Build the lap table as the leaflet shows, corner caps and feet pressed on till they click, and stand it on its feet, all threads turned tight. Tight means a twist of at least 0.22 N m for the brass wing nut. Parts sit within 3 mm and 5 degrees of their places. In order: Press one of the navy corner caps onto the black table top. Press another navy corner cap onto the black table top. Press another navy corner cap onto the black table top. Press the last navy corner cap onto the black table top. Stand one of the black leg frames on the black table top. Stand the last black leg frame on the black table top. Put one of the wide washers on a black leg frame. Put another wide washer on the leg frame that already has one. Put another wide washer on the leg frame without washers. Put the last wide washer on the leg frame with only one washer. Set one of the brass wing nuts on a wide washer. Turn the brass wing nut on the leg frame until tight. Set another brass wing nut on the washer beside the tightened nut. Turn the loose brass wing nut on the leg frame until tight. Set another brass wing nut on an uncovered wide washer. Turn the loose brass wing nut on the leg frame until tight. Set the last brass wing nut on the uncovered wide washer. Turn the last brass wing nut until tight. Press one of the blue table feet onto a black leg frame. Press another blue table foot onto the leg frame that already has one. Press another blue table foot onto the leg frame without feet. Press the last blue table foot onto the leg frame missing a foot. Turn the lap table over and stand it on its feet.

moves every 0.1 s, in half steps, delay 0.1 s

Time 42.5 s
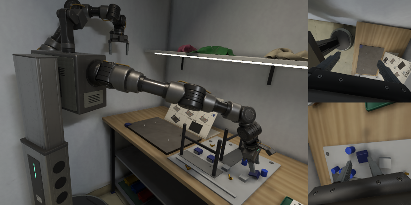C517 R630630437538592512437536431047e542548432 L439515574500600500583500556110e374453555

R491524501
R494526502
R499524503501500502500
R506520501500500500497
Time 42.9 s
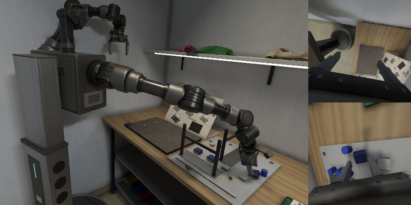C517 R628635437538592512437536431047e542549431 L439515574500600500583500556110e374453555

R508514502500500500500
R504508499
R503502501
hold
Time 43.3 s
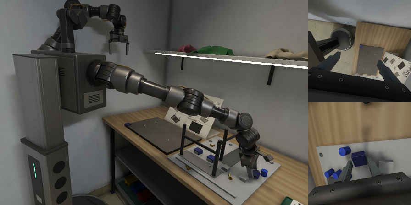C517 R629638437538592512437536431044e542554438 L439516574500600500583500556110e374453556

R500500500
R500500500500500500460
R500500500500500500460
R500500500500500500490
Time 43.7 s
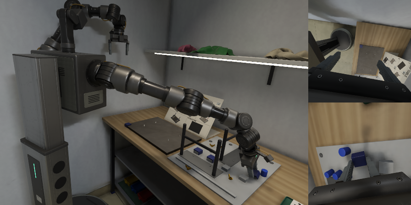C517 R629638437538592512437536431038e542555439 L439515574500600500583500556110e374453555

R500500500500500500490
R500500500500500500490
hold
hold
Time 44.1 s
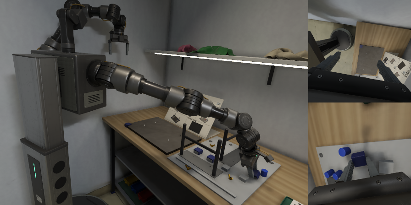C517 R629638437538592513437536431038e542555439 L439515574500600500583500556110e374453555

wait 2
R500490500
R500482500
R499476498
R497476499
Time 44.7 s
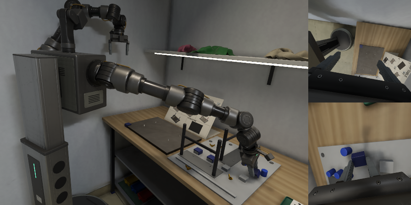C517 R630636437538592512437536431038e543553438 L439516574500600500583500556110e374453556

R497474502
R496476505499500503500
R497476509501498504500
R496478512
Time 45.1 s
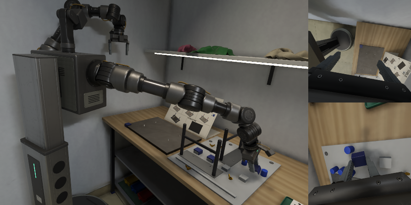C517 R629631438537592512436535431038e543549435 L439515574500600500583500556110e374453555

R495478518501498504500
R492476523502496506500
R485466542501494509500
R479452558502492513500
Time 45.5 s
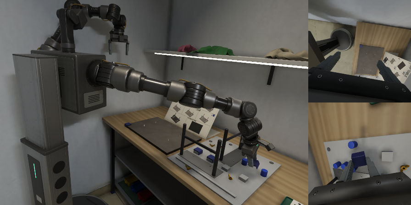C517 R628626442533593514437533430038e544546438 L439515574500600500583500556110e374453555

R473434580501488516500
R466420594501488516500
R462418592499490516500e508444546
R461422588500492514500e502444535
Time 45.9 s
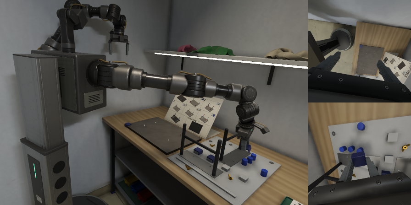C517 R623612459522596517439528426037e546538447 L439516574500600500583500556110e374453555

R459442585500494514500e499452527
R457466586500496514500e499466527
R453494591499498516500e500482539
R450518596499500516500e499496540
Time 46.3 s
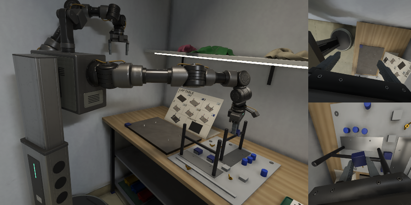C517 R615602477512598518440522423037e546529453 L438515574500600500583500556110e374453556

R444542598500502517500e498512543
R439556598500504517500
R436562598500506517500
R432564596500510517500
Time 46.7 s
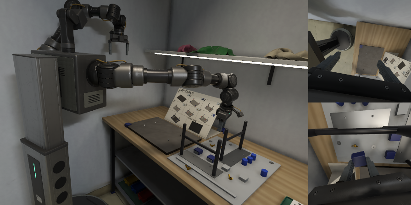C517 R603611498500599517436513424037e546530463 L439515574500600500583500556110e374453556

R430562595499514516500
R427558595499518516500
R434554584497518514500
R448554565496516512500
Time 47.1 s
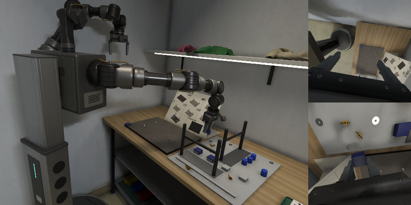C517 R589624517491598516427504432037e545538474 L439515574500600500583500556110e374453556

R470548538498510508500
R487538514
R500520500
R501508497
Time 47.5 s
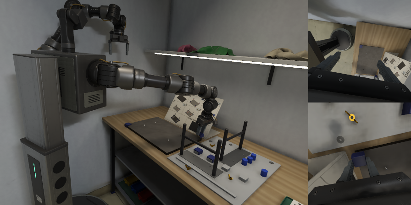C517 R583633524487598516423500436038e542545483 L439516574500600500583500556110e374453556

R499502498
hold
hold
hold
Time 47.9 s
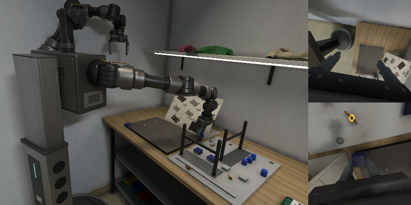C517 R583634524487598516423500436037e542546483 L439515574500600500583500556110e374453556

hold
hold
hold
R500502500
R499506503
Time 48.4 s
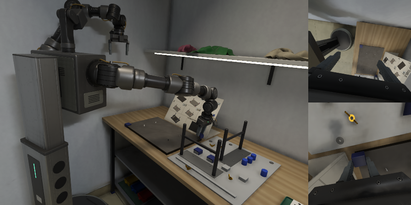C517 R584634524487598516423500436037e542546483 L439515574500600500583500556110e374453556

R498510504
R498512501
R500512500500502500500
R498510501
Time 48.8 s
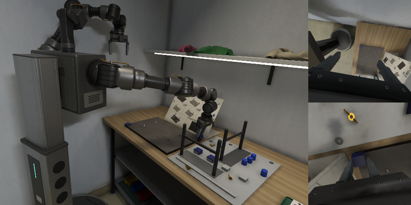C517 R583636524487598516423500436037e541547484 L439515574500600500583500556110e374453556

R496510501
R494508499
R494508499
R496510501
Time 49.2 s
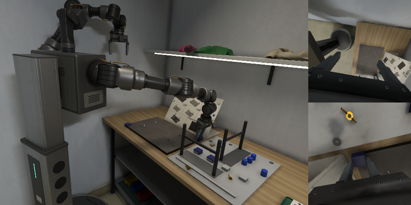C517 R583638525487598516422500437037e541549484 L439515574500600500583500556110e374453556

R498512501
R500512500
R500516500
R500520500
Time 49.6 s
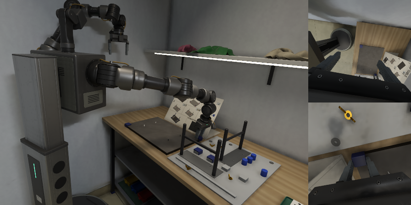C517 R582639525487598516422500437038e541550484 L438515574500600500583500556110e374452556

R500526500
R500530500
R500534500
R503504501
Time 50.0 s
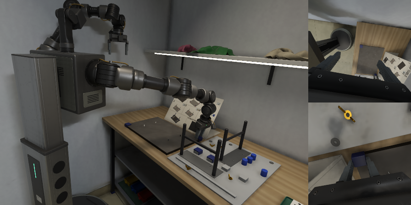C517 R582639525487598517422500437038e540550486 L437515573500600500583500556110e374452556

hold
hold
hold
hold
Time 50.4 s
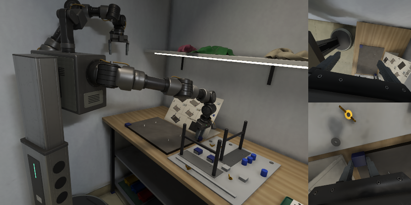C517 R582640525487598517422500437037e541550484 L438515574500600500583500556110e374453556

hold
R500502500500500500515
R500498500
R500484500
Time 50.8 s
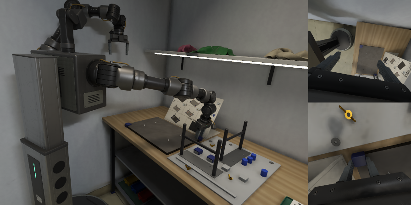C517 R582640525487598517422500437043e541550484 L438515574500600500583500556110e374453556

R499466498500494500500
R496456491501474497500
R492460479501450494500
R491474462502424492500
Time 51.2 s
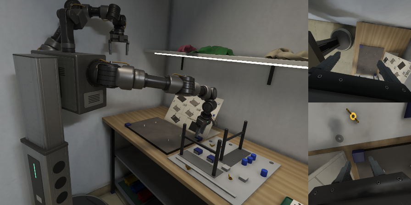C517 R582633524486598515431501428052e542546482 L439515574500600500583500556110e374453556

R490488451502406492500
R488494445503396491500
R487494443503396491503
R486490441504394492500
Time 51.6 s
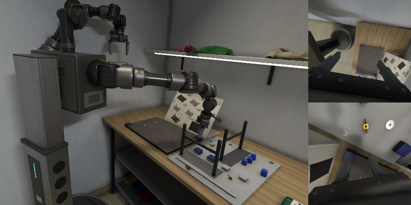C517 R580630514486599507491506401052e545539474 L439516574500600500583500556110e374453556

R487488443504394492500
R490488446505394494500
R491490448504394495500
R491492448504394495500
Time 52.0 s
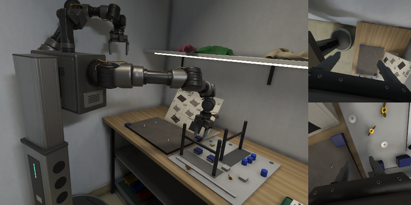C517 R577628502489599500564507423055e546533463 L439515574500600500583500556110e374453556

R491494448505396494500
R490492444505394494500e500494430
R490490446505396494500
R490488446507396495500
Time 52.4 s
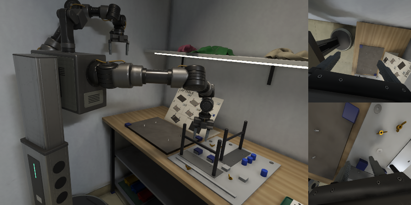C517 R575626491495600497599505488055e546530451 L439515574500600500583500556110e374452556

R491490452507400495500
R493498461505416497500
R493510473503434498500
R497522485502460499500
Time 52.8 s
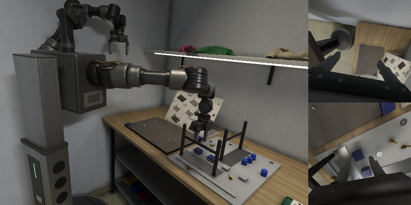C517 R573625481500600500585500552055e544530436 L439515574500600500583500556110e374452556

R498528494500480500500
R500520500
R498510501
hold
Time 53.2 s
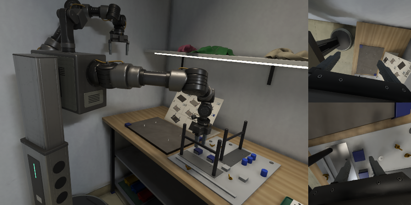C517 R573630480500600500577500564055e544532435 L439516574500600500583500556110e374452556

R500500500
hold
hold
R497514502
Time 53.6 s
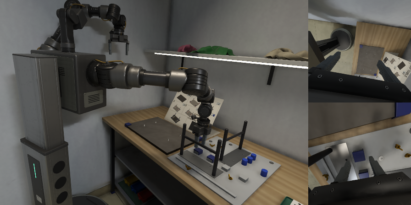C517 R573630480500600500577500563055e544532435 L439515574500600500583500556110e374452556

R495526503
R494530502e503518508
R497528502500500500492e499520506
R500522500e499512506
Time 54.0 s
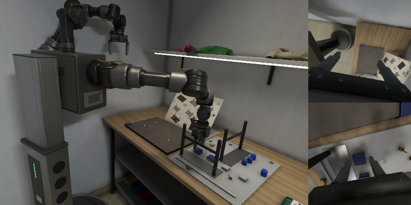C517 R572635481500600500577500563055e544534437 L439516574500600500583500556110e374452556

R500514500
hold
hold
hold
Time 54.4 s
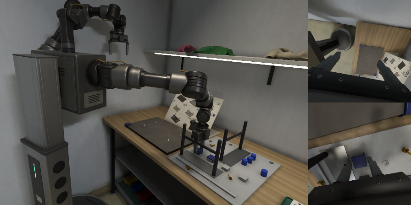C517 R572638481500600500577500563047e545535438 L439515574500600500583500556110e374453556

R500500500500500500460
R500500500500500500460
R500500500500500500490
R500500500500500500490
R500500500500500500490
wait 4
R500492500
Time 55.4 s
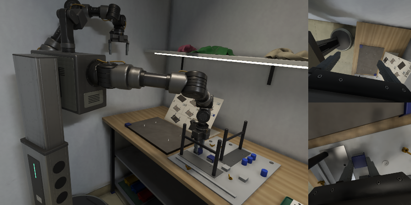C517 R572638481500600500578500563038e545535438 L439515574500600500583500556110e374453556

R500484500
R500478500
R498476501
R497476502500504500500
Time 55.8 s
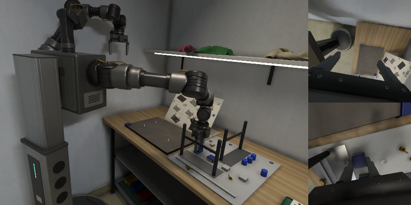C517 R572635481500600500577500563038e544535437 L439515574500600500583500556110e374453556

R495478503500508500500
R493482507500510500500
R491486511500512500500
R487490514500514500500
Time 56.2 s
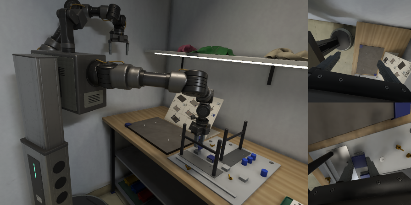C517 R571631482500600500581500559038e544533435 L439515574500600500583500556110e374453556

R484492516500514500500
R480494516500514500500
R478496518500518500500
R470498523500524500500
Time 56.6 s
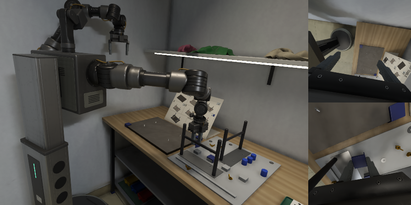C517 R568629485500600500587500550038e544533436 L439515574500600500583500556110e374453556

R459498529500534500500
R437496529500554500500
R418494525502572499500
R403496514501584497500
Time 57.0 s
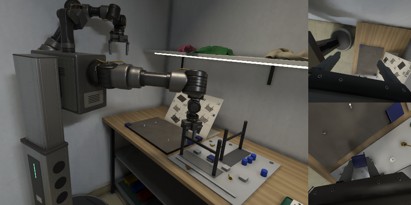C517 R558629491501600500598499520038e545533438 L439516574500600500583500556110e374453556

R396498501501586497500e501500502
R406500490499582498500e501498502
R420500475500574500500e501500494
R435500452501568502500
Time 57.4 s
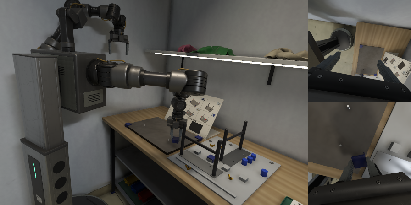C517 R538628491503600499593497463038e545533438 L438515574500600500583500556110e374452556

R448500436502564503500
R466510436502554503500
R479520452501540504500
R491526472499524503500
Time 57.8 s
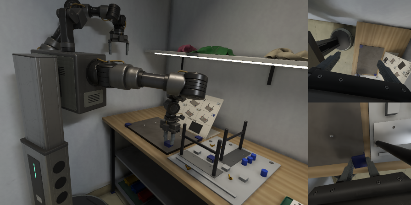C517 R528630479501600500569499428038e542535428 L439515573500600500583500556110e374452556

R497528492
R500520500500502500500
R501510502
R500502500
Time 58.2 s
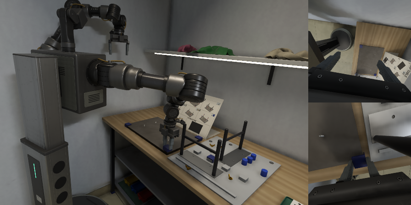C517 R527634477500600499564500423038e541537426 L439516574500600500583500556110e374452556

hold
hold
hold
hold
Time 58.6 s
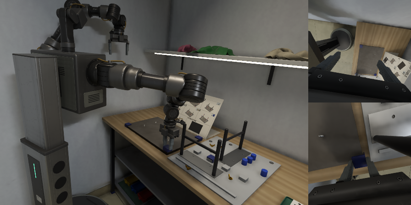C517 R527635477500600500564500423038e541537426 L439515574500600500583500556110e374452556

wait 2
R499502498
R497506499500502500500
R498508501
R500510500
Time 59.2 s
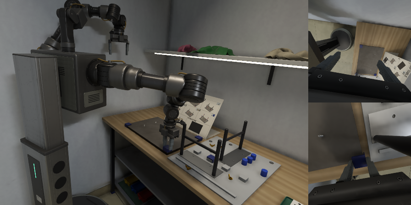C517 R527635477500600500563500423038e541537426 L439515574500600500583500556110e374452556

R500512500
R500510500
R501510504
R500510507
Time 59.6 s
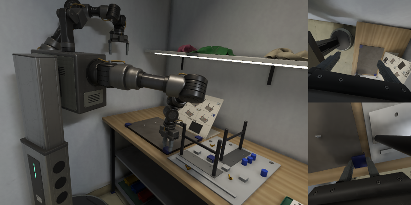C517 R527637477500600500563500423038e542537427 L439515574500600500583500556110e374452556

R499510506
R499510503
R500510500
R500510500
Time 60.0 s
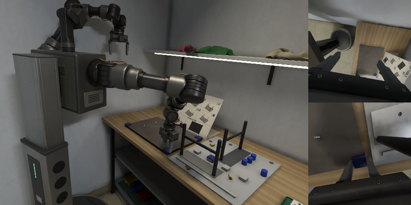C517 R527640478500600499563500422038e542538429 L439515574500600500583500556110e374452556

R500516500
R500520500
R500524500
R503502501
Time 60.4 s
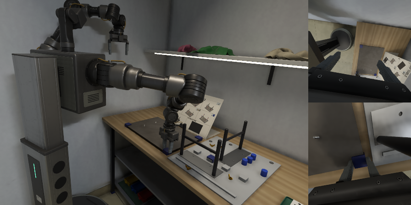C517 R527640478500600500563500422038e542538429 L438515574500600500583500556110e374452556

R501502502
hold
hold
hold
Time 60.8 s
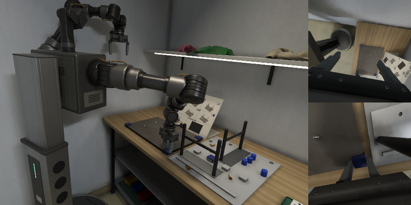C517 R527640478500600500563500423038e542538429 L439516574500600500583500556110e374452556

hold
R498502501500500500515
R498500501
R500496500
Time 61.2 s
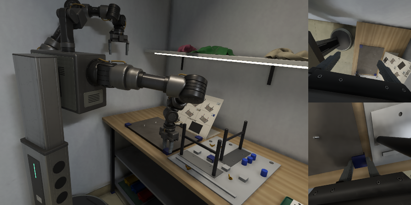C517 R527640478500600500563500423038e542538429 L439515574500600500583500556110e374452556

R500480500
R501464502500502500500
R507460517502512499500
R516466537503524498500
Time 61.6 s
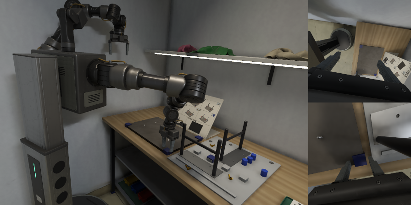C517 R527636478500600500563500422053e542537428 L439515574500600500583500556110e374452556

R540480565502540496500
R569490581503552493503
R597492566503560493500
R619488539502566492500e506490530
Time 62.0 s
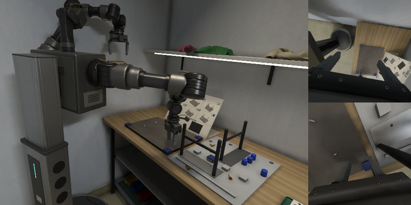C517 R536631490503600501540500409053e544536436 L438515574500600500583500556110e374452556

R628484499502572489500e503488508
R625480467501578487500e498490490
R610480431498586487500
R598480406495592486500
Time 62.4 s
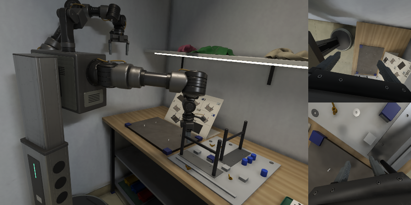C517 R561628492510600499490500401056e545534439 L439515574500600500583500556110e374452556

R587482394495582489500
R582482394496570491500
R569494413495552493500
R552508437494538495500
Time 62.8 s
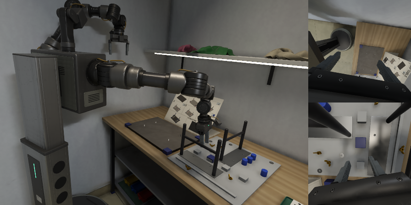C517 R580624471513599489436500423056e543534431 L439515574500600500583500556110e374452557

R531520464495522496500
R513526486
R502522496499502498500
R500512500
